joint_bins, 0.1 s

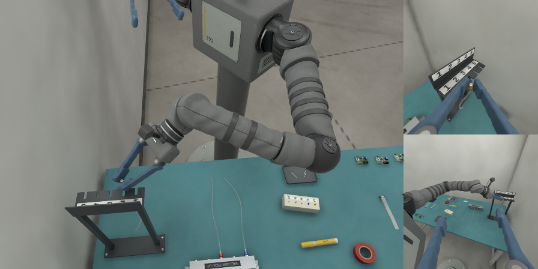R joints 122 67 -78 143 -78 45 -1, 326 -40 530, 31 86 -40, 95 -28 13, 124. L joints 75 52 -66 116 -164 80 34, 675 212 342, 86 -13 -50, -15 -99 0, 12. Camera 747 589 977, -40 -44 -81, -72 69 -1

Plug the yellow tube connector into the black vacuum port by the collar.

128 128 128 128 128 128 128 255 148 129 102 134 129 136 149 0
